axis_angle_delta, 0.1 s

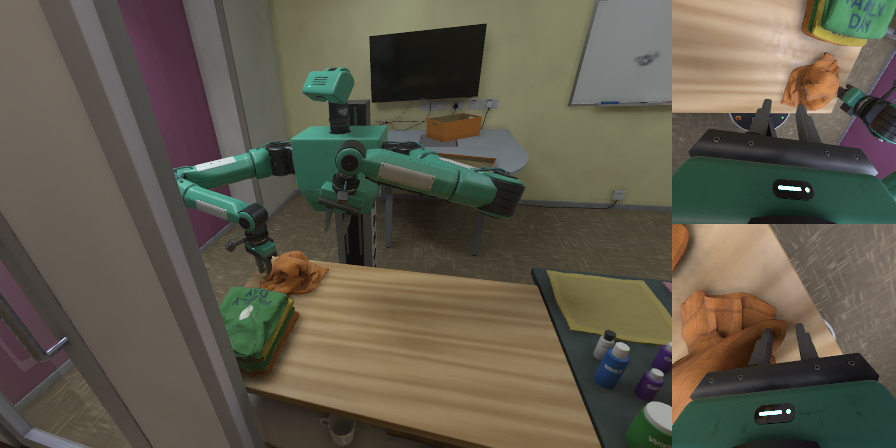R 437 -181 825, 0 1 -100, -43 -90 0, 34. L 467 89 1033, 1 -27 -96, 0 -96 27, 37. Base. Camera 1184 332 1458, -83 -28 -48, -28 96 -7

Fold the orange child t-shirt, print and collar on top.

right position: 0.0 0.0 -0.6
left position: 0.0 0.0 0.0
base: 0.0 0.0 0.0
